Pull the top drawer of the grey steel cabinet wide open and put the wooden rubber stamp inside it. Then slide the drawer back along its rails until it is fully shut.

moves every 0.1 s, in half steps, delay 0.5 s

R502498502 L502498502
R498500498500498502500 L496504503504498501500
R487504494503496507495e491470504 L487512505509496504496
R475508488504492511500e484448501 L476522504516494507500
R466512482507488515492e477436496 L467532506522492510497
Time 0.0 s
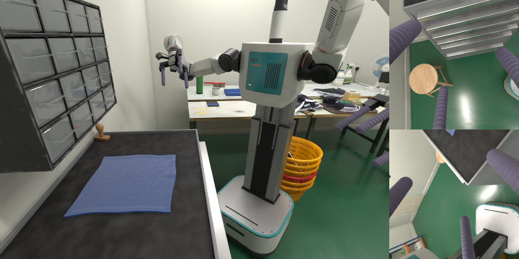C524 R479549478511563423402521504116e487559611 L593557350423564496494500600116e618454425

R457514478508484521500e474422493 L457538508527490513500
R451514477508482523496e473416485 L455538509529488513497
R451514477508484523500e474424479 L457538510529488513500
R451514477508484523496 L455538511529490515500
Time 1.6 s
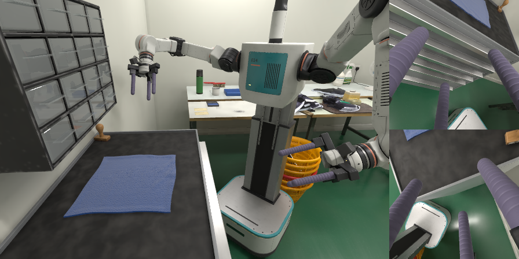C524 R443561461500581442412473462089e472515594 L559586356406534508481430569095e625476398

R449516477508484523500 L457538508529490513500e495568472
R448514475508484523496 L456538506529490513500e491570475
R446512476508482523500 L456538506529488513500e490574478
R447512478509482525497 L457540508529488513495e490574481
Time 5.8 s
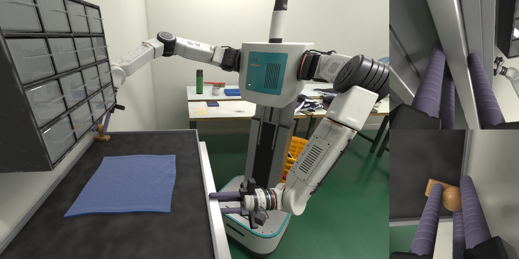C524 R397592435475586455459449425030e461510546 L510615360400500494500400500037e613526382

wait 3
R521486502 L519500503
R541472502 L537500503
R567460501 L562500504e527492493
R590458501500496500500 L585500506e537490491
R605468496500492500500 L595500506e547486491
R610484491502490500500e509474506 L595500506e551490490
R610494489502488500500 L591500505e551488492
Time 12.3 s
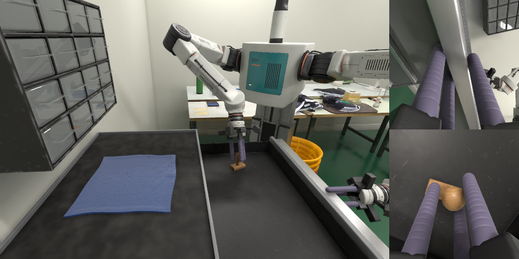C524 R546619419506586449510449415051e480504498 L601615365400500495500400500037e668518382

R497418517
R500408510
R501408504
R500426502
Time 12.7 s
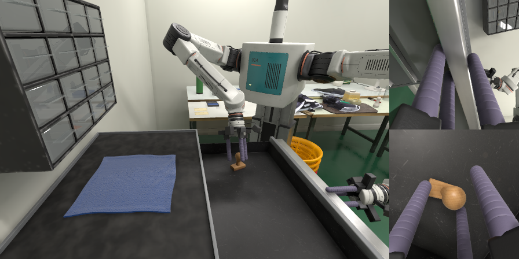C524 R546618419506586449510449415065e480503499 L601615365400500495500400500037e668518382

R500450502
R500474500
hold
hold
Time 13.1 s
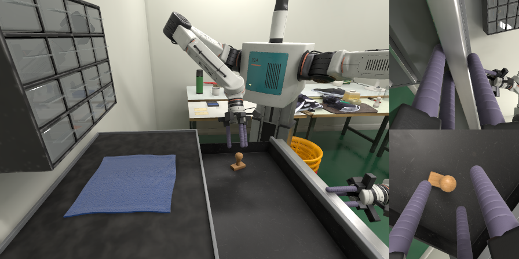C524 R545602423506586449510448415065e481490507 L601615365400499495501400500037e668518382

hold
L481500497
L456500496
L426500494e455500488
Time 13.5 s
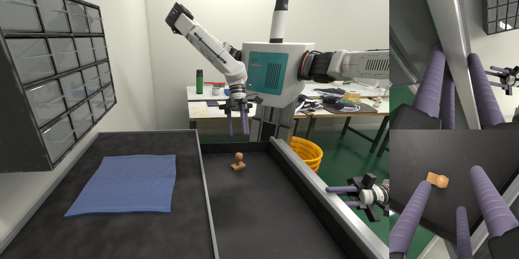C524 R545590423506586449510449415065e483482513 L601615365400499495501400500037e668518382

L405500492e444504486
L393500492e439502487
L393500492e433504488
L395500492e431504491
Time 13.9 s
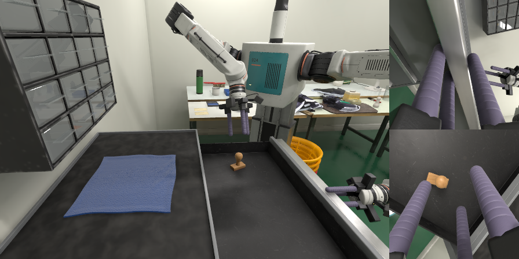C524 R546590423506586449510449415065e483482513 L600615365400499495501400500037e668518382

L395500492e431508493
L395500492e434504496
L395500492e433504499
L393500492e431506501
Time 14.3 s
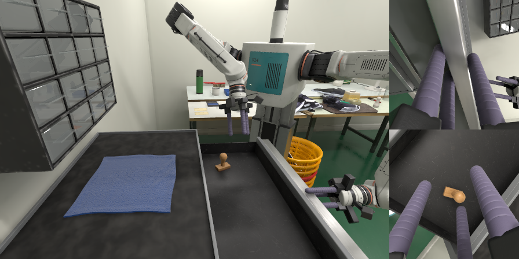C524 R545590423506586449510449415065e483482513 L581615364400499494501400500037e657519379

L393500492e427506504
L393500492e428512506
L395500494e430510509
L401500492e431512511
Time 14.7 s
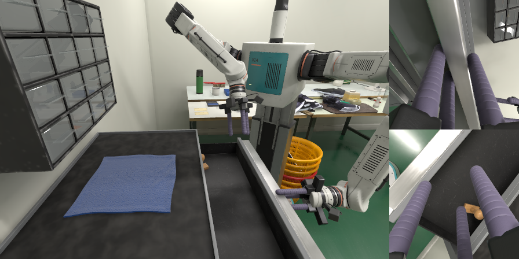C524 R545590423506586449510449415065e483482513 L561615363400499494501400500037e644520378

L409500493e437514512
L428500495e447510512
L446500496e458504512
L463500497
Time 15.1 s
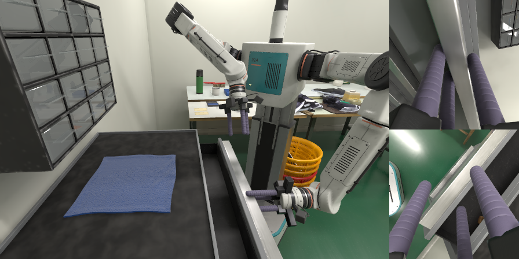C524 R545590423506586449510449415065e483481513 L535615361400499494501400500037e629523378

L475500499
L490500500
hold
hold
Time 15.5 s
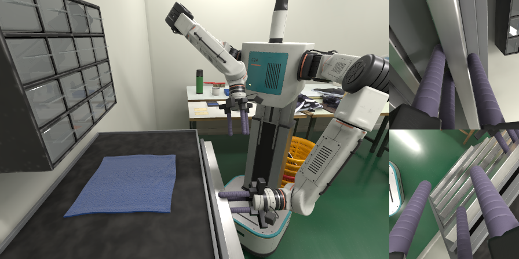C524 R545590423506586449510449415065e483482513 L515615360400499494501400500037e617526380

L498500498
L498498502500500500500
hold
hold
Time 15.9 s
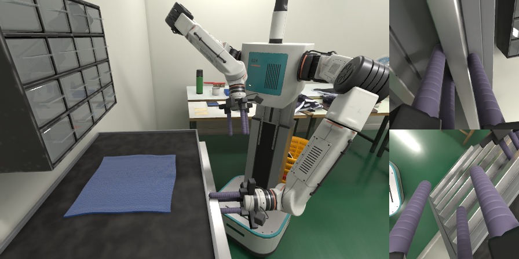C524 R545590423506586449510449415065e483482513 L509615360400499494501400500037e613527382

hold
L500498502
hold
hold
